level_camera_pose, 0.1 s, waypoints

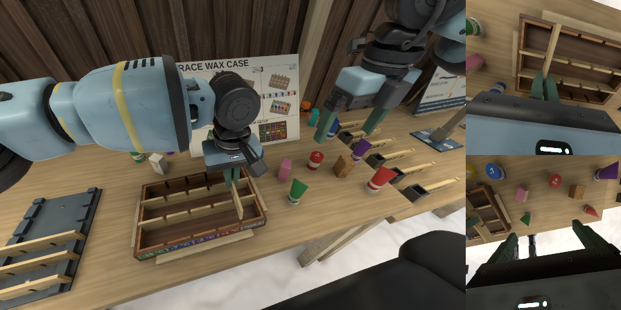R 231 209 278, 0 100 0, 96 0 27, 110. L -4 332 244, -1 100 0, -96 -1 -26, 5. Base. Head -16 45. Camera 425, 0 71 71, 100 0 0
R558552320500600500596500527110 L499583311499600500404499474005 B500500500 E500500

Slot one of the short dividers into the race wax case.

R558552319 L499585311499600500404499474000 B499500500
